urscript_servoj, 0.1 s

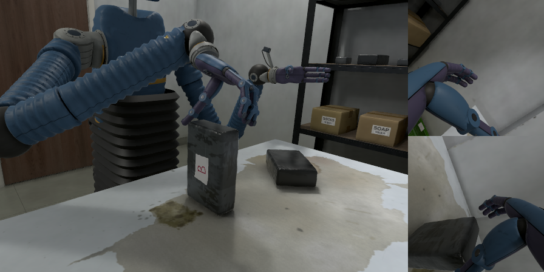R joints 70 36 -51 114 18 -103 30, 789 -222 921, 23 -46 -86, 97 12 19, 116, tips 15 -41 130, 23 127 132, 6 125 134, -10 126 129. L joints 22 18 6 137 5 -59 107, 693 316 1011, 84 -53 6, -54 -84 2, 116, tips 15 27 139, 23 -111 142, 6 -111 142, -11 -111 137. Torso joints 235. Camera 1174 -592 1048, -71 64 -28, 66 75 3
servoj([1.2230, 0.6257, -0.8858, 1.9868, 0.3179, -1.8061, 0.5293]) # right
rq_move(0) # right
set_thumb([0.015, -0.041, 0.130]) # right
set_index([0.023, 0.127, 0.132]) # right
set_middle([0.006, 0.125, 0.134]) # right
set_ring([-0.010, 0.126, 0.129]) # right
servoj([0.3812, 0.3199, 0.0961, 2.3929, 0.0910, -1.0356, 1.8677]) # left
rq_move(0) # left
set_thumb([0.015, 0.027, 0.139]) # left
set_index([0.023, -0.111, 0.142]) # left
set_middle([0.006, -0.111, 0.142]) # left
set_ring([-0.011, -0.111, 0.137]) # left
set_torso([0.235])

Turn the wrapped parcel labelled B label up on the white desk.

servoj([1.1890, 0.6398, -0.7850, 1.9962, 0.4193, -1.7596, 0.5957]) # right
rq_move(1) # right
set_thumb([0.015, -0.041, 0.131]) # right
set_index([0.023, 0.125, 0.133]) # right
set_middle([0.006, 0.125, 0.133]) # right
set_ring([-0.010, 0.125, 0.129]) # right
